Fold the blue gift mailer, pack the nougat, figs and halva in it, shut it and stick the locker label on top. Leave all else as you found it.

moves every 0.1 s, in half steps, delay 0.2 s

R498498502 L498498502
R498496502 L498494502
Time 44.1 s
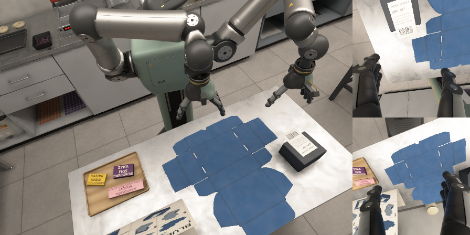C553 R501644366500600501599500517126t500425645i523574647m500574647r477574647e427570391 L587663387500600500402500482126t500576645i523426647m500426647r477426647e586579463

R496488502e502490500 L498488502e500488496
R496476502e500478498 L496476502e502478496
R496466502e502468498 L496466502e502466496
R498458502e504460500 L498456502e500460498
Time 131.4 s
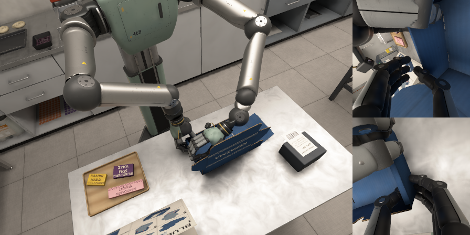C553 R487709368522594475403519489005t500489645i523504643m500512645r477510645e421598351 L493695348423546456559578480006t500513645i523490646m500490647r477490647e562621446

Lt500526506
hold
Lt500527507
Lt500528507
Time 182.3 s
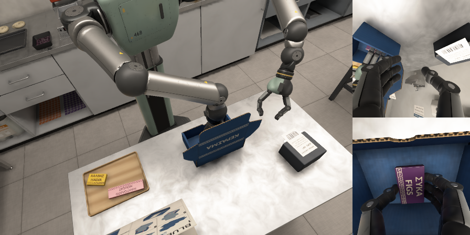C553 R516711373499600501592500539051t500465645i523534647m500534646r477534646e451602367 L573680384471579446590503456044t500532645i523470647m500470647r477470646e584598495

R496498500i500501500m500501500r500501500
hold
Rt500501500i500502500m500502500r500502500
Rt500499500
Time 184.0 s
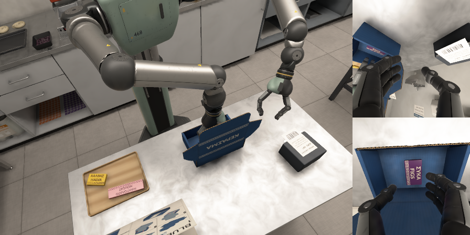C553 R513690372501600499591500541063t500459645i523539647m500539647r477539646e446591362 L573680384471579446590503456044t500532645i523470647m500470647r477470646e584598495

R397498473500476500500e415480464
R397500473500476500500e415486470
R399500475500476502500e413490474
R399500475502474502500e413490480
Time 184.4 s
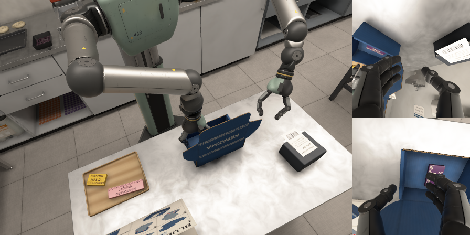C553 R492688366501600499583500556063t500459645i523539647m500539647r477539646e428585353 L572680384471579446590503456044t500532645i523470647m500470647r477470646e584598495

R399500473500476500500e412488486
R397500473500476500500
R399500475502476500500
R397502473500476502500
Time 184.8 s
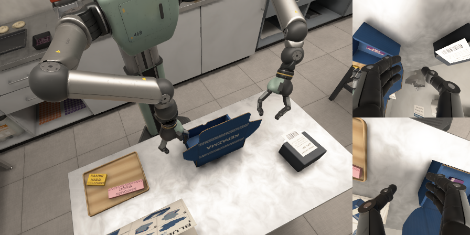C553 R471688359501600499571500571063t500459645i523539647m500539647r477539646e408582348 L573680384471579446590503456044t500532645i523470647m500470647r477470646e584598495

R399502475500476502500
R399500475500476502500e408494512
R399500475500476500500e409494520
R399500475500474500500e405510525
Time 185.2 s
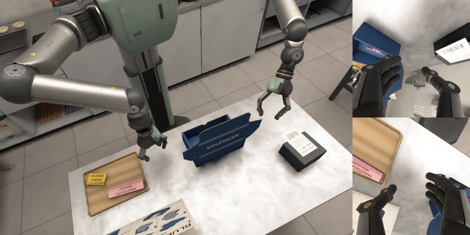C553 R449689353500600500557500583063t500459645i523539647m500539647r477539646e387582348 L572680384471579446590503456044t500532645i523470647m500470647r477470646e584598495

R401500475500476502500e407526528
R397502473500476502500e411520534
R397504475502474500500
R399500473500474500500
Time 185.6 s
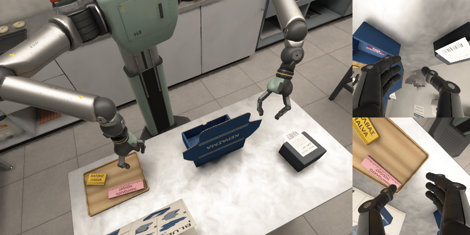C553 R428689346500600500540500591063t500459645i523539647m500539647r477539646e365583354 L572680384471579446590503456044t500532645i523470647m500470647r477470646e584598495

R401500475500476502500
R401500475500476502500
R403500475500476500500
R399500473500476500500
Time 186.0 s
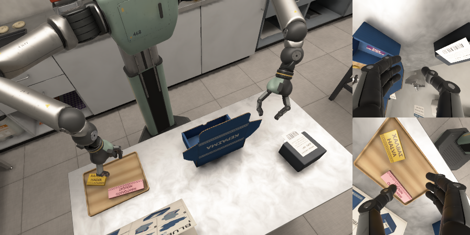C553 R407690340500600500523500597063t500459645i523539647m500539647r477539646e346587364 L572680384471579446590503456044t500532645i523470647m500470647r477470646e584598495

R407500476500476502500
R444500487
R480500497498494500500
hold
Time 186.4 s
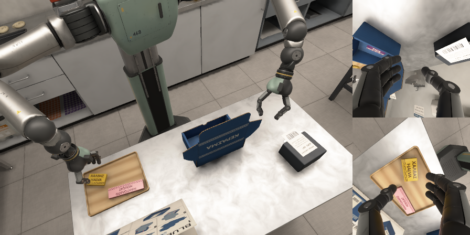C553 R386690334500600501506499600063t500459645i523539647m500539647r477539646e333591375 L572680384471579446590503456044t500532645i523470647m500470647r477470646e584598495

hold
hold
hold
R498540500500502502500e514506484
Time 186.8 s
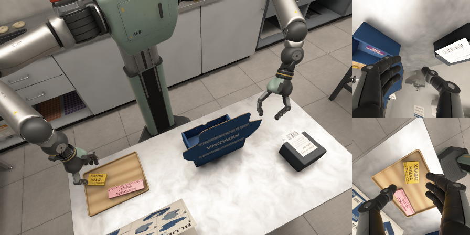C553 R386690334501600500504500600063t500459645i523539647m500539647r477539646e332592376 L572680384471579446590503456044t500532645i523470647m500470647r477470646e584598495

R498580498500504502500e523516475 Le498506498
R496586500e523522479
R500566500
R498556502
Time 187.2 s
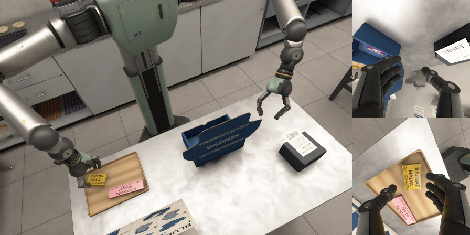C553 R386701333499600500506500600063t500459645i523539647m500539647r477539646e334594374 L572680384471579446590503456044t500532645i523470647m500470647r477470646e584599495

R498542504
R498524504
hold
hold
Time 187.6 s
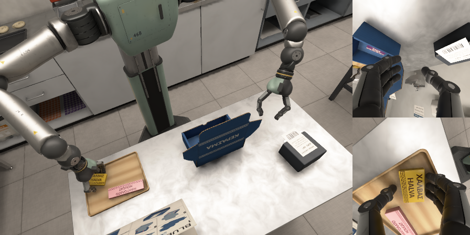C553 R386712333500600500506500600063t500459645i523539647m500539646r477539646e338597370 L572680384471579446590503456044t500532645i523470647m500470647r477470646e584599495

Rr500501501
Rt500502500i500498500m500498501r500498501
R500504502t500505500i500495500m500495500r500495500
R500500502t500509500i500491500m500491500r500491500
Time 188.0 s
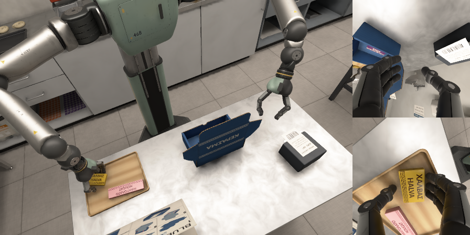C553 R386712333500600500506500600063t500459645i523539647m500539646r477539646e338597370 L572680384471579446590503456044t500532645i523470647m500470647r477470646e584599495

Rt500512500i500489500m500489500r500489500
R498498502t500505499i500498500m500498500r500498500
Rt500514497i500493499m500493499r500493499
Rt500522494i500489498m500490498r500489498
Rt500523493i500487497m500487497r500487498
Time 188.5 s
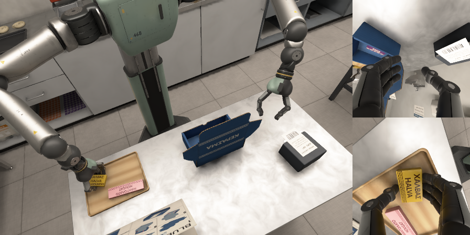C553 R386712333500600500506500600048t500466645i523531647m500531646r477531646e338597371 L572680384471579446590503456044t500532645i523470647m500470647r477470646e584599495

Rt500523493i500486496m500486497r500486497
Rt500522494i500486497
Rt500521494i500487497m500487497
R500486500m500488498r500488498
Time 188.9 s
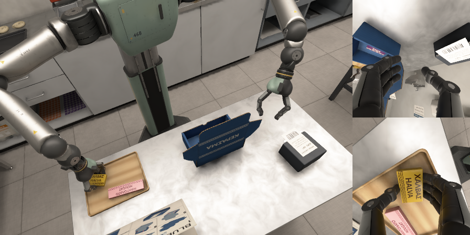C553 R386712333500600500506500600044t500468644i523530646m500530646r477531646e337597371 L572680384471579446590503456044t500532645i523470647m500470647r477470646e584599495

R500468500t500520495
R500436502i500488498
R500416504m500489498
R500440504t500520495r500489498
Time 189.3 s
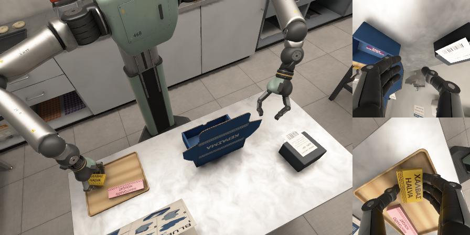C553 R386709333500600500506500600044t500468644i523530646m500530646r477530646e336596372 L572680384471579446590503456044t500532645i523470647m500470647r477470646e584599495

hold
Rt500519495i500489498m500490498
Rr500490498
Rt500518495i500490498
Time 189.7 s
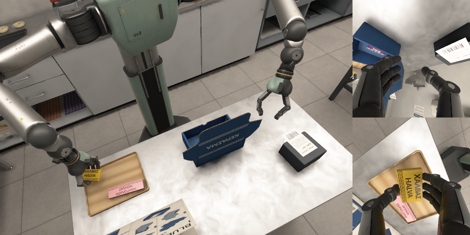C553 R385697334500600500506500600044t500468645i523530647m500530646r477530646e333595375 L572680384471579446590503456044t500532645i523470647m500470647r477470646e584599495

hold
R500496504
hold
R502498502
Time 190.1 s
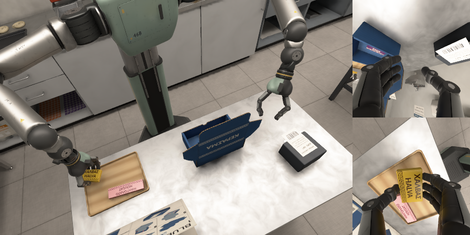C553 R385697333500600500506500600044t500468645i523530647m500530646r477530646e333595375 L572680384471579446590503456044t500532645i523470647m500470647r477470646e584599495

hold
hold
hold
R510458506500504500500
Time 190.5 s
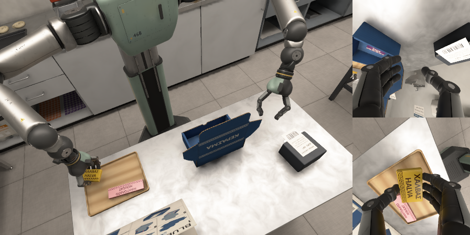C553 R386697333500600500506500600044t500468645i523530647m500530646r477530646e333595375 L572680384471579446590503456044t500532645i523470647m500470647r477470646e584599495

R524424509500506498500
R557434519500514500500
R583468528500522500500
R599488529500524500500
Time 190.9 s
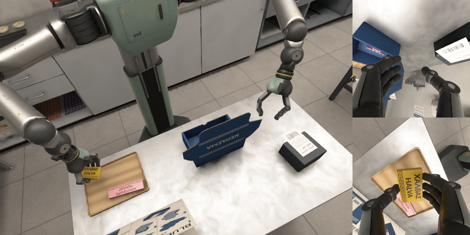C553 R388689334500600500509500600044t500468645i523530647m500530646r477530646e332594376 L572680384471579446590503456044t500532645i523470647m500470647r477470646e584599495

R601496529500524500500e567482442
R601498529500524500500e574484442
R601496529500524500500e583486444 Le500496494
R599498531500526500500e585494448
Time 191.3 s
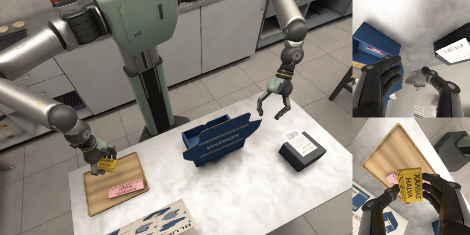C553 R408686340500600500525500597044t500468645i523530647m500530646r477530646e343591366 L572680384471579446590503456044t500532645i523470647m500470647r477470646e584599495

R599498531500526498500e591488454
R601500533500526498500e601482457
R599498529500524498500e605482465
R599498529500524500500
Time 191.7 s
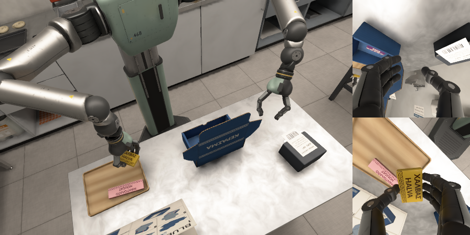C553 R430685347500600500543500590044t500468645i523530647m500530646r477530646e362588355 L572680384471579446590503456044t500532645i523470647m500470647r477470646e584598495

R599496529498524500500
R601496531498526498500e604500483
R597500529500526498500e608482493
R597498529500524498500e606486499
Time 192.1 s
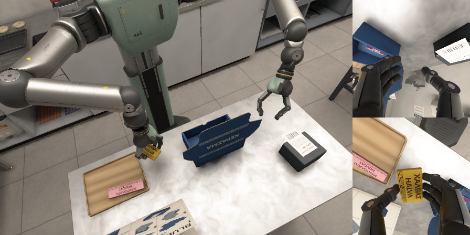C553 R452685354499600500559501581044t500468645i523530647m500530646r477530646e385586348 L572680384471579446590503456044t500532645i523470647m500470647r477470646e584598495

R597498529500524498500e600498505
R599498529500524498500e600504511
R599498529500524498500e607494521
R597498529500524498500e603492527
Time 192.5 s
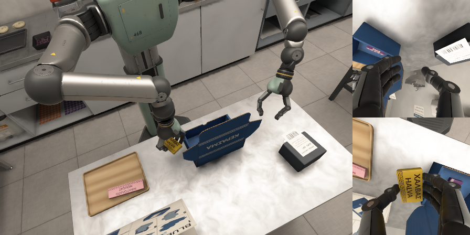C553 R474686361500600500573500568044t500468645i523530647m500530646r477530646e407584348 L573680384471579446590503456044t500532645i523470647m500470647r477470646e584598495

R597496529498524498500
R595498530498524500500
R595502530500524500500
R585522526500522498500
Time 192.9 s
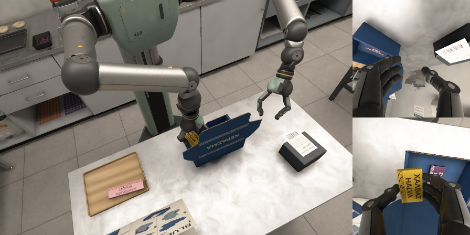C553 R495685367500600500584500554044t500468645i523530647m500530646r477530646e429583354 L573680384471579446590503456044t500532645i523470647m500470647r477470646e584598495

R567548520500518498500
R534576511498510498500
R510590504e531552521
R496576500e516542514
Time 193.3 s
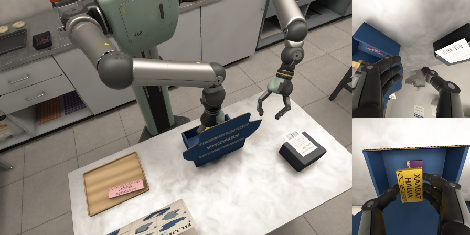C553 R514691373499600500592500539044t500468645i523530647m500530646r477530646e447590363 L573680384471579446590503456044t500532645i523470647m500470647r477470646e584598495

R494546500
R494522500
Rt500513497i500492498m500493498r500492498
R498498500t500505500i500497500m500498500r500497500
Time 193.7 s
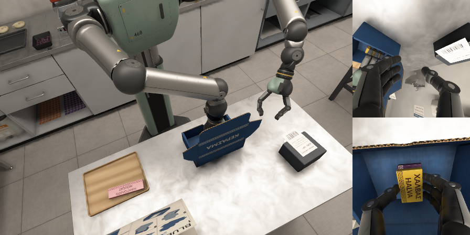C553 R516707373500600500593500538044t500468645i523530647m500530646r477530646e451599366 L572680384471579446590503456044t500532645i523470647m500470647r477470646e584598495

Rt500499500i500501500m500501500r500501500
hold
Ri500501500m500501500r500501500
Rt500500499i500501500m500501500r500501500
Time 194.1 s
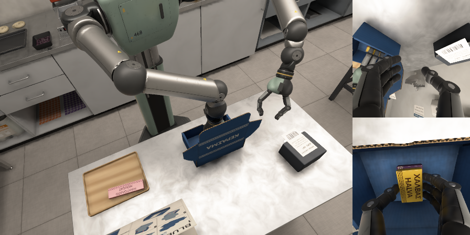C553 R516708373500600500593500538047t500466645i523531647m500531647r477531647e450600366 L573680384471579446590503456044t500532645i523470647m500470647r477470646e584598495

Rt500498500i500503500m500503500r500503500
Rt500496500i500504500m500504500r500504500
Rt500496500
Rt500498500i500503500m500503500
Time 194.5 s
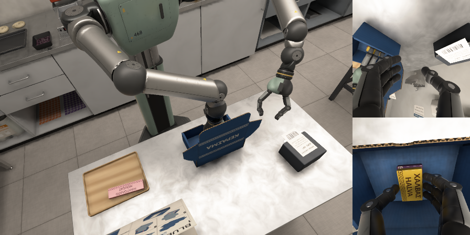C553 R516708373500600500592500538050t500465645i523533647m500533647r477533647e450600366 L573680384471579446590503456044t500532645i523470647m500470647r477470646e584598495

Rt500499500
Rr500501500
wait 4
R494498500
hold
R496498498
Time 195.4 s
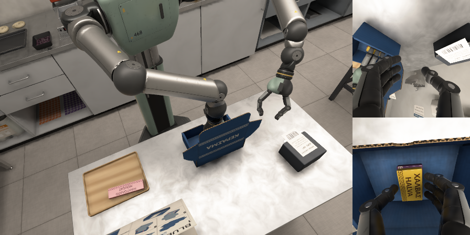C553 R516708373500600500592500538056t500462645i523536647m500536647r477536647e450600366 L573680384471579446590503456044t500532645i523470647m500470647r477470646e584598495

hold
hold
R498456502
R494414500t500499500i500501500m500501500r500501500
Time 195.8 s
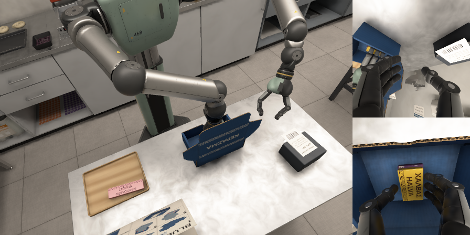C553 R515708373500600500592500538056t500462645i523536647m500536647r477536647e450600366 L573680384471579446590503456044t500532645i523470647m500470647r477470646e584598495

R480406493500494500500
R460420487500484502500t500498500i500502500r500502500
R437452474498474502500m500501500
R421484466498468502500m500502500e441470470
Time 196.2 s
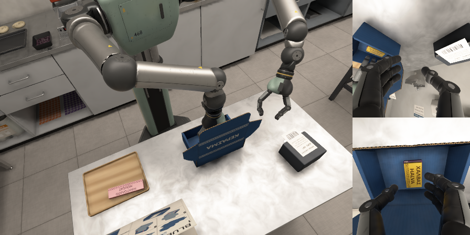C553 R513692372500600499591500541057t500462645i523536647m500537647r477536647e446592363 L573680384471579446590503456044t500532645i523470647m500470647r477470646e584598495

R413498462498466504500i500501500r500501500
R413498462498464504500t500498500i500502500m500502500r500502500
R413500464498464502500
R413498462498464502500
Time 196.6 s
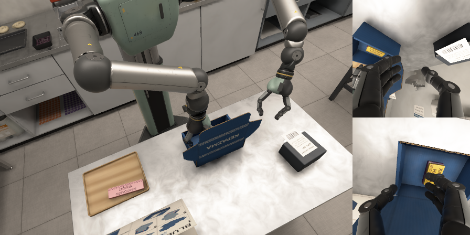C553 R496688364499600497579503562060t500461645i523538647m500538647r477538646e433584356 L572680384471579446590503456044t500532645i523470647m500470647r477470646e584598495

R411500462496464502500t500498500m500502500e430480484
R413500462496464502500i500502500r500501500
R413498462498464502500t500498500m500502500r500502500
R413498462498464502500
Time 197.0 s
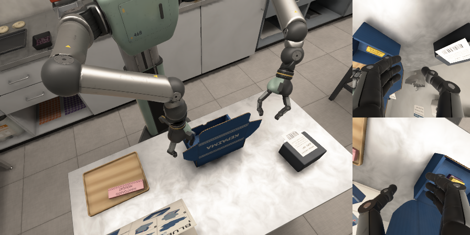C553 R478688355499600494559505581062t500459645i523539647m500539646r477539646e417580350 L572680384471579446590503456044t500532645i523470647m500470647r477470646e584598495

R413500462496464502500t500498500i500502500m500502500r500502500
R411500462496464504500e416508498
R413500462498464502500t500498500i500502500m500502500r500502500e410516502
R411500464498464502500e404524507
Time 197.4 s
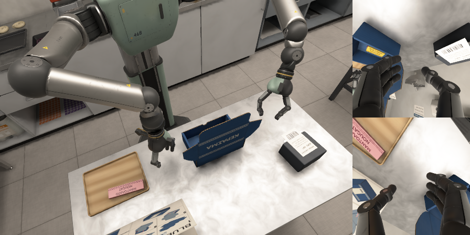C553 R460688346500600492534508594066t500458645i523541647m500541646r477541646e399578349 L573680384471579446590503456044t500532645i523470647m500470647r477470646e584598495

R411500462496464502500t500498500i500502500m500502500r500502500e412520512
R413500464496464502500e420514518
R415498464496464502500t500498500i500502500m500502500r500502500e417522524
R413498462496464502500
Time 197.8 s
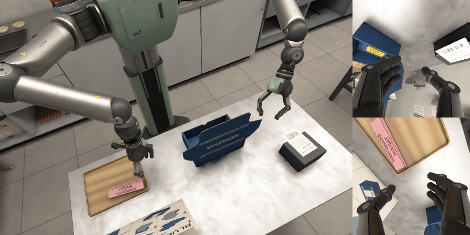C553 R441688338501599490508510599069t500456645i523543647m500543646r477542646e378581350 L572680384471579446590503456044t500532645i523470647m500470647r477470646e584597495

R413500462498464502500t500498500i500502500m500502500r500502500
R419498464498466502500
R449500481498478502500
R482500494
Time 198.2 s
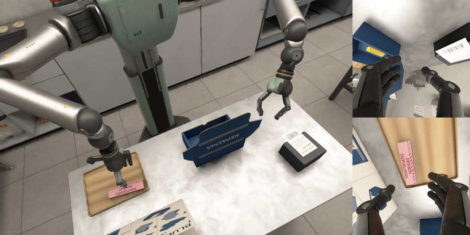C553 R423688329503599488481512597072t500455645i523544647m500544646r477544646e359585356 L572680384471579446590503456044t500532645i523470647m500470647r477470646e584598495

hold
R502498502
hold
hold
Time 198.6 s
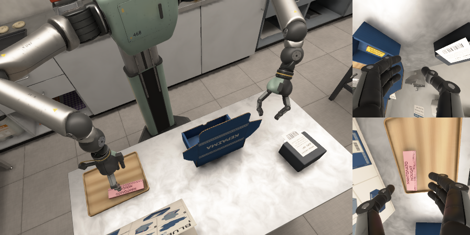C553 R419689327503599488475513596073t500454645i523545647m500545646r477545646e354586359 L572680384471579446590503456044t500532645i523470647m500470647r477470646e584598495

hold
hold
R500498502
hold
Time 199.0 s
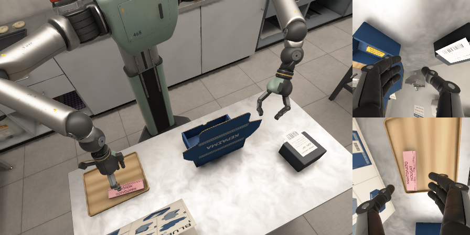C553 R419688327503599487475513596073t500454645i523545647m500545646r477545646e354586359 L572680384471579446590503456044t500532645i523470647m500470647r477470646e584598495

hold
hold
R502542504
R504584506500502500500e524546483
R504590504e522552485
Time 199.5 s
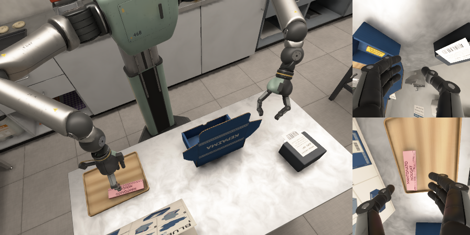C553 R419689327504599487475513596073t500454645i523545647m500545646r477545646e354586359 L572680384471579446590503456044t500532645i523470647m500470647r477470646e584598495

R502570502498502500500
R500554502
R498546504
R498524502
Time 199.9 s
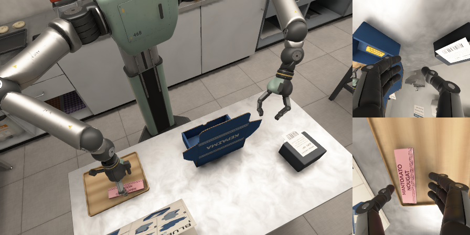C553 R420707327503599487476513596073t500454645i523545647m500545646r477545646e358594356 L572680384471579446590503456044t500532645i523470647m500470647r477470646e584598495

R498512502
hold
Rr500502501
Rt500502500i500498500m500498501r500499501
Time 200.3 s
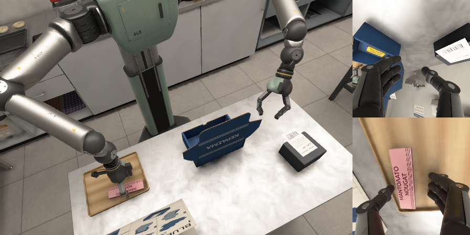C553 R420710327503599488476512596073t500454645i523544646m500544646r477544646e360597356 L572680385471579446590503456044t500532645i523470647m500470647r477470646e584598495

R498510498502500500500t500504500r500498500
R500510496506500502500t500508500i500496500m500496500r500496500
R500508496506500502500t500514499i500492500m500492500r500492500
R498508500504502502500t500515499i500492500m500491500r500491500
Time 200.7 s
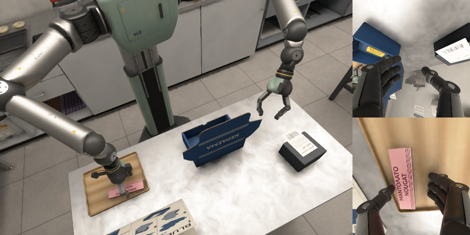C553 R420711327502600491476509597071t500456645i523544646m500544646r477543646e361597355 L572680384471579446590503456044t500532645i523470647m500470647r477470646e584598495

R498506502504502502500t500515498i500491500m500488500r500490500
R498506504504500502500t500512498i500490500m500489500r500489500
R496506502504500500500i500491500m500490500r500490500
R496504504504500500500t500495502i500499501m500500501r500499501
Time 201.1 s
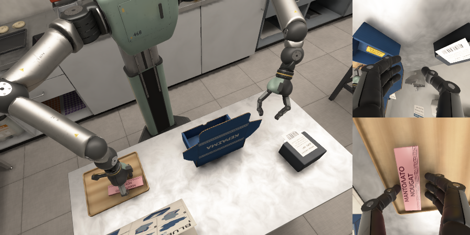C553 R420711327501600497476503597049t500470644i523536646m500537646r477536646e363597354 L572680384471579446590503456044t500532645i523470647m500470647r477470646e584598495

R496504502502500502500i500499501m500499501
Rt500502501i500499500m500499500r500499500
R496502500t500514497i500493499m500494499r500494499
R496500500t500523493i500488498m500489498r500489498
